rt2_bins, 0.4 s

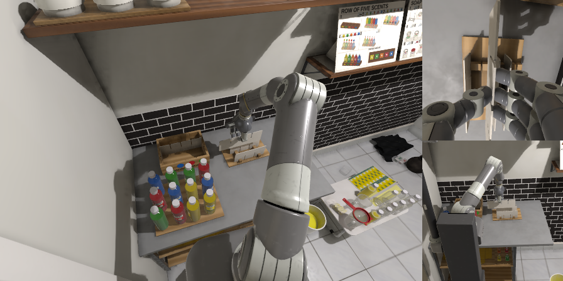R 705 -184 194, 12 1 -99, 99 10 12, 0, tips 0 -11 175, 30 9 177, 0 9 177, -30 9 177. Base. Camera 15 139 1028, 63 -15 -76, -23 -97 0

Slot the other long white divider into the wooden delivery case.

0 137 201 143 128 129 126 255 128 128 128 128 128 128 128 128 128 128 128 128 128 128 128
